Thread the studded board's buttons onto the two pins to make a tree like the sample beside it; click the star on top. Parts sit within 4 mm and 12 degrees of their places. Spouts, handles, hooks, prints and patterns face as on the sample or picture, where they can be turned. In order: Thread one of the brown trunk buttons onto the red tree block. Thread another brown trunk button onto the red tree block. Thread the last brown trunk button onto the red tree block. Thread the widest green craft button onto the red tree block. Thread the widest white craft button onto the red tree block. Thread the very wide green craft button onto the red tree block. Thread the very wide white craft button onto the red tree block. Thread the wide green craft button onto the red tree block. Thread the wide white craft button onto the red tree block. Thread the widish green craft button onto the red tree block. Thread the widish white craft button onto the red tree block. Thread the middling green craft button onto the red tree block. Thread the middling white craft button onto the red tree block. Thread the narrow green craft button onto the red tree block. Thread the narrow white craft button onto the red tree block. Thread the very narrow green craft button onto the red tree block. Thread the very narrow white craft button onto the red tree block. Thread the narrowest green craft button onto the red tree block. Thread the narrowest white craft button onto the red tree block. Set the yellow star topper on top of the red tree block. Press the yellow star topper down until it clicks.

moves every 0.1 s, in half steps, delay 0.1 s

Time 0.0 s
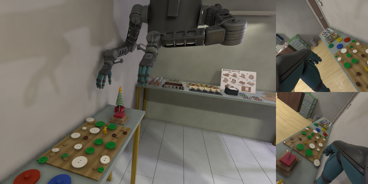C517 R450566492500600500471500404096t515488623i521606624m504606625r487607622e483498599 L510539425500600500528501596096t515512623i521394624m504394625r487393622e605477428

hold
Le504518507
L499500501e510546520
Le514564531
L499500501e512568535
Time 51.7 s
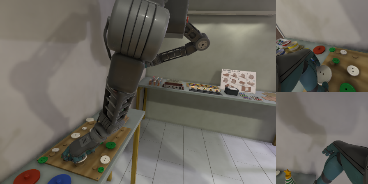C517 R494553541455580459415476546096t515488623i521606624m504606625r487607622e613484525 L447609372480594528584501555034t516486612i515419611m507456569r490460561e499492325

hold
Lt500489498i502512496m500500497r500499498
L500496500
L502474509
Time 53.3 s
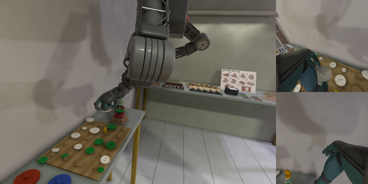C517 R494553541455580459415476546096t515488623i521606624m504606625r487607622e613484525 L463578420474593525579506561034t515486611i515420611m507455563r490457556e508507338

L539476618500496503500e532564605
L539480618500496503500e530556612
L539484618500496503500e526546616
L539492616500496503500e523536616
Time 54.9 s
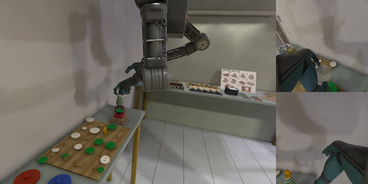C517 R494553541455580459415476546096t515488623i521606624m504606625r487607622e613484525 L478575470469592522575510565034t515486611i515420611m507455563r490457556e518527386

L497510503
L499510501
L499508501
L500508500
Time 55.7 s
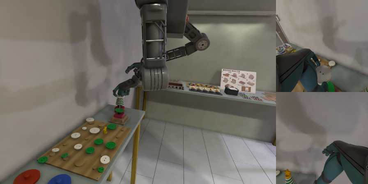C517 R494553541455580459415476546096t515488623i521606624m504606625r487607622e613484525 L476578472468592522575510565034t515486611i515420611m507455563r490457556e518527388

L500532500
L500554500
L500572500e492500515
L500580500e490500519
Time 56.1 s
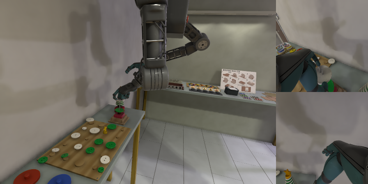C517 R494553541455580459415476546096t515488623i521606624m504606625r487607622e613484525 L476584472468592522575510565034t515486611i515420611m507455563r490457556e518527389

L500576500e493502522
L503558500e496502520
L500536500
L500516500
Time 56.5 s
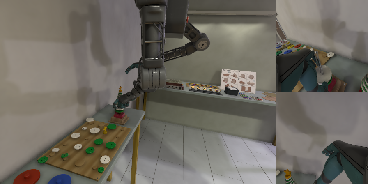C517 R494553541455580459415476546096t515488623i521606624m504606625r487607622e613484525 L476599472468592522575511565034t515486611i515420611m507455563r490457556e517527394

hold
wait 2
L500498500t500494500i501507499
L500492497t499500500i500501500
L508482488t500502504i500498504
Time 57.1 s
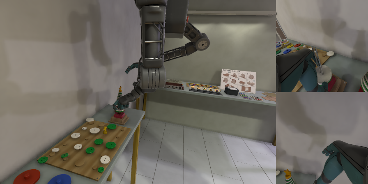C517 R494553541455580459415476546096t515488623i521606624m504606625r487607622e613484525 L476601472468592522575510565034t515486611i515419611m507455563r490457556e516527394

L516474473500496500500i500498504
L520476450501484499500
L518484433503470497500t500501500i500499501m500501505r500502504
L513498430503458495500m500501506r500501505
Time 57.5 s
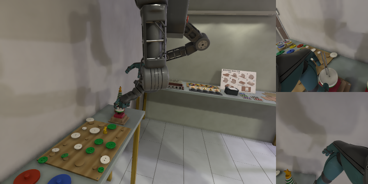C517 R494553541455580459415476546096t515488623i521606624m504606625r487607622e613484525 L479597467468592521572510568037t515488615i515417615m507455563r490457556e519527389

L504510435503450495500m500500506r500501505
L496518442504446496500t500501500m500500506r500501505e519496507
L493526444504444496500m500501505r500501505e513498512
L489536448506446495500m500501504
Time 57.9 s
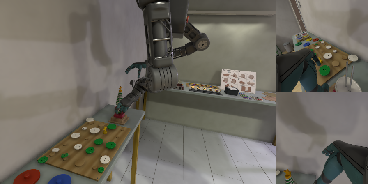C517 R494553541456580459415476546096t515488623i521606624m504606625r487607622e613484525 L480597454466593514551506586038t515489614i515417615m507456569r490459562e525526386

L484544452505450493500
L482546462502466496500
L483540478501480499500
L491526490
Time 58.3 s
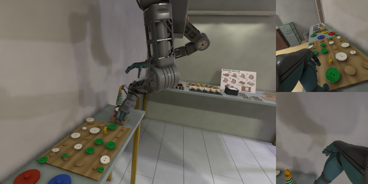C517 R494553541455580459415476546096t515488623i521606624m504606625r487607622e613484525 L477606442465594504515501599038t515490615i515417615m507457574r490460566e526526390

hold
hold
hold
L481504503
L466510504
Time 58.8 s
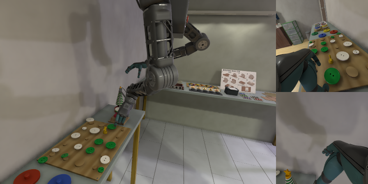C517 R494553541455580459415476546096t515488623i521606624m504606625r487607622e613484525 L476610441465594503511501599038t515490615i515417615m507457574r490460566e525526391

L460522506
L471532504
L484530503
L494522503
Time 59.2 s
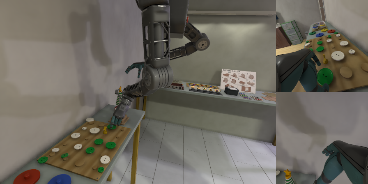C517 R494553541455580459415476546096t515488623i521606624m504606625r487607622e613484525 L469614442465594503511501599038t515490615i515417615m507457574r490460566e521527395

hold
hold
L501500499
hold
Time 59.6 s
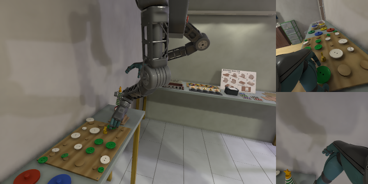C517 R494553541455580459415476546096t515488623i521606624m504606625r487607622e613484525 L468617442465594503511501599038t515490615i515417615m507457574r490460566e520527396

hold
hold
L499504499t500495493i500505493
L497506500
Lt501496494i501504494
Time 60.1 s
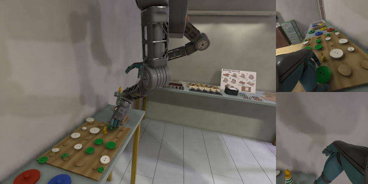C517 R494553541455580459415476546096t515488623i521606624m504606625r487607622e613484525 L469617442465594503511501599035t515488613i515419613m507457574r490460566e520527396

Lt500500502i500501501
Lt500498503i500503502m500500498r500500499
Lm500500497r500500497
L501494499t500496498i501504498
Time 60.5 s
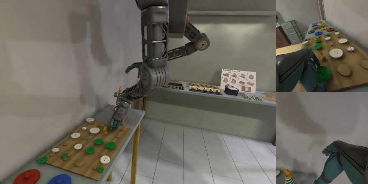C517 R494553541455580459415476546096t515488623i521606624m504606625r487607622e613484525 L468617442465594503511501599031t516485609i516422609m507457574r490460566e519527397

L500484500m500500498r500500497
L500470500m500500498
L500460500t500495499e504500480
L500470500i500504499m500499498r500499499
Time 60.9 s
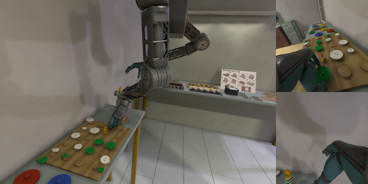C517 R494553541455580459415476546096t515488623i521606624m504606625r487607622e613484525 L468614442465594503511501599030t516485609i516423608m507457570r490459562e521527395

Lt500494499i500505499m500499498r500499498
L500498500t500493498i500506498m500500498
Li501507498m500500498r500499498
Lt501492498m500500498
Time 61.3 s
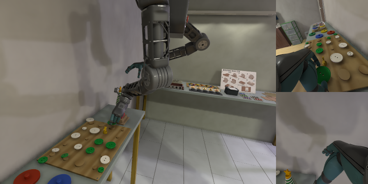C517 R494553541455580459415476546096t515488623i521606624m504606625r487607622e613484525 L468610442465594503511501599030t516485609i516422608m507456568r490459560e521527393

L501496501t500491498i501508497m500499498r500499498
L501472501500504500500
L503442506500510500500t500490498i501510497m500500498r500500498
L505416512500526503500
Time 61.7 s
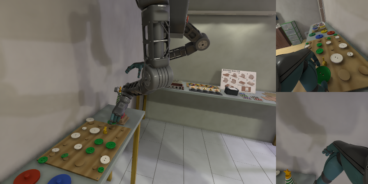C517 R494553541455580459415476546096t515488623i521606624m504606625r487607622e613484525 L469608442465594504512501599031t516485609i516422608m507455565r490457558e521526392

L509404522500542506500
L514406528500552506500e494494436
L515412535501554507500t501489497m500499499r500499499e483496442
L519418545500556508500e479496455
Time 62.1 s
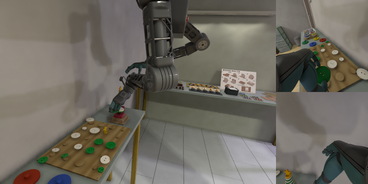C517 R494553541456580459415476546096t515488623i521606624m504606625r487607622e613484525 L470590447465593513537501593031t516485609i516422608m507456564r490458557e523525381

L524426554500556508500
L529442568501550507500
L531462574503542506500
L526484565503528503500
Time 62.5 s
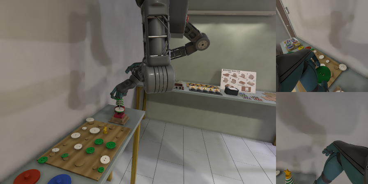C517 R494553541456580459415476546096t515488623i521606624m504606625r487607622e613484525 L474576456468591524566504575031t516485609i516422608m507455563r490457556e519525375

L517502543501514501500
L509508522
hold
L500502500
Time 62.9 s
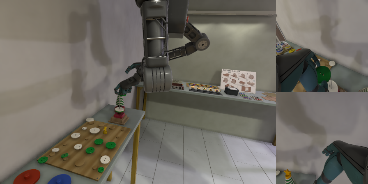C517 R494553541455580459415476546096t515488623i521606624m504606625r487607622e613484525 L479573468471591530578504563031t516485609i516422608m507455563r490457556e519526379

hold
L499502501499500499500
L488506513499502490500e487504512
L477510526500504482500
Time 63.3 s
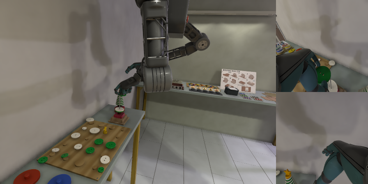C517 R494553541456580459415476546096t515488623i521606624m504606625r487607622e613484525 L479574468471591530578504563031t516485609i516422608m507455563r490457556e519526380

L477510523501502486500
L489510512
L497508503
L499508501
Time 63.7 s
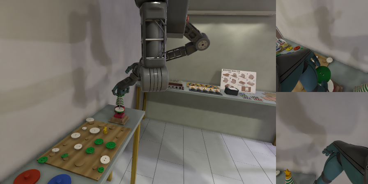C517 R494553541455580459415476546096t515488623i521606624m504606625r487607622e613484525 L476576472479593530579497562031t516485609i516422608m507455563r490457556e516527383

L500508500
L500508500
L500504500
hold
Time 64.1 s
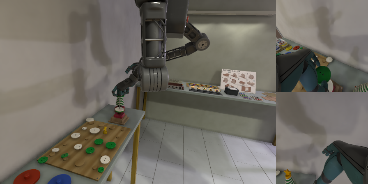C517 R494553541455580459415476546096t515488623i521606624m504606625r487607622e613484525 L476578472479593530579497562031t516485609i516422608m507455563r490457556e516527383

hold
L500514500
L500530500
L500552500
L500566500
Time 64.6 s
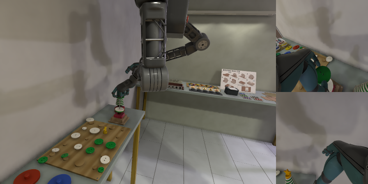C517 R494553541455580459415476546096t515488623i521606624m504606625r487607622e613484525 L476581472479593530579498562031t516485609i516422608m507455563r490457556e516527384

L500574500t499489498e491502514
L500572500e488502513
L500554500
L503534500
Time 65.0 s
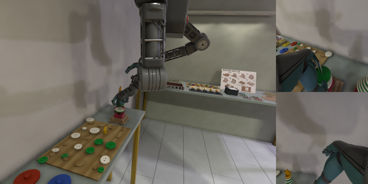C517 R494553541455580459415476546096t515488623i521606624m504606625r487607622e613484525 L476595472479593530579498562031t516485609i516422608m507455563r490457556e515527386

L500516500
hold
hold
hold
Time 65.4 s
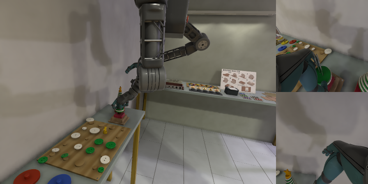C517 R494553541455580459415476546096t515488623i521606624m504606625r487607622e613484525 L476600472479593531579497562031t515485609i516422608m507455563r490457556e515527388

L501494499t500494499i501505499
L502488496t501500500i500501500
L505480485t500502503i500498503
L508474466t499503505i499496506
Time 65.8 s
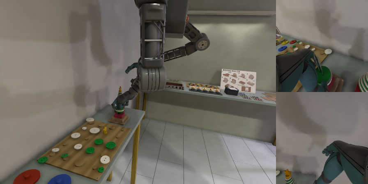C517 R494553541455580459415476546096t515488623i521606624m504606625r487607622e613484525 L476598472479593530579497562031t516485609i516422608m507455563r490457556e515527387

L497478433499502499500t499503504i499496506m500501502r500501502
L479486404497504500500t500503503i500497504m500501505r500501505e487484404
L457502388t500502501m500502507r500501505e473478398
L446514388497504503500i500499500m500501507r500501505e469472405
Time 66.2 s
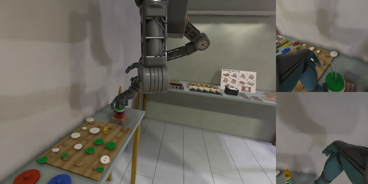C517 R494553541456580459415476546096t515488623i521606624m504606625r487607622e613484525 L476594463480593530579497561036t515488614i515418615m507455564r490457557e515525374

L438526394496506501500m500500505r500501505e465468416
L434534398496506501500m500500503r500502504e465468427
L430542404496506501500m500500502r500501503e464470441
L433548413e466476456
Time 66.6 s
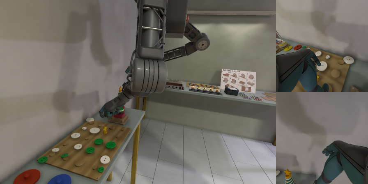C517 R494553541455580459415476546096t515488623i521606624m504606625r487607622e613484525 L463599438480594529582500558038t515489614i515417615m507457573r490459565e508519356

L445548439499504501500
L461542465
L482526486
L493510495
